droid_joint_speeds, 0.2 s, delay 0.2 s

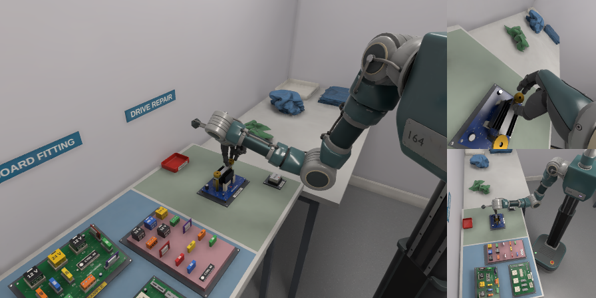R joints 7 12 34 97 -33 -111 85, 309 -511 103, -1 0 -100, -69 -73 1, 32, tips 15 23 124, 24 70 125, 6 71 126, -10 40 66, -21 39 60. Torso joints 889. Base. Camera 542 304 681, -21 -82 -53, -97 24 1

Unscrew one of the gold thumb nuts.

[0.00, 0.00, 0.00, 0.00, 0.00, 0.00, 0.00, 0.78, 0.000, 0.000, 0.000, 0.000, -0.005, 0.000, -0.001, -0.007, 0.001, 0.000, 0.000, 0.000, 0.000, 0.000, 0.000, 0.000, 0.000, 0.000, 0.00]
